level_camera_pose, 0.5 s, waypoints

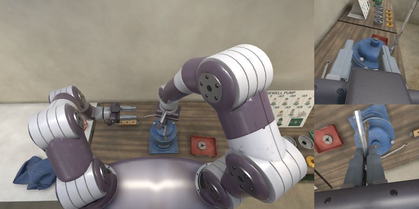R 45 629 312, 1 100 0, -97 1 25, 9. L -125 710 406, 98 18 10, 10 1 -99, 44. Base. Camera 1060, 0 84 55, 100 0 0
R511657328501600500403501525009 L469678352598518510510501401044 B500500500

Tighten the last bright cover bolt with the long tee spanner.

R510648328501600501400501503000 L469678351598517511511501401044
